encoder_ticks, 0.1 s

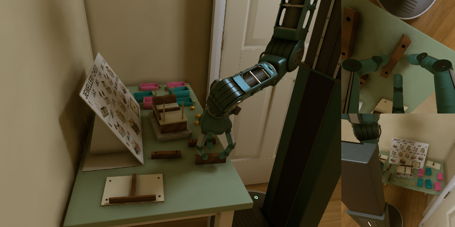R joints -28 0 87 -34 -109 -60, 332 67 851, 0 0 -100, 13 99 0, 40, tips 0 -28 152, 25 14 152, -25 14 153. Torso joints 838. Base. Camera 592 627 1331, -19 -85 -49, -97 23 -1
1733,2051,3032,1664,804,1369,40,0,-28,152,25,14,152,-25,14,153,838,0,0,2048

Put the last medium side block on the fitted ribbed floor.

1734,2061,2971,1672,849,1399,41,0,-28,152,24,15,152,-24,14,152,838,0,0,2048
